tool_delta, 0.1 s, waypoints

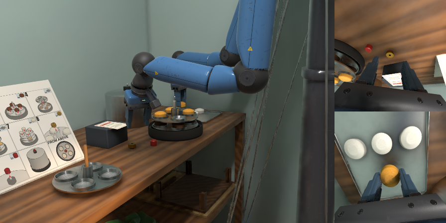R 56 332 1655, 0 100 0, -52 0 -85, 42. L -112 284 1112, -18 91 38, -91 0 -41, 52. Base. Camera 398, -1 22 98, 100 4 0

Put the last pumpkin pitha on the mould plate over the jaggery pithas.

R544585448500500499498 L500500500 B500500500
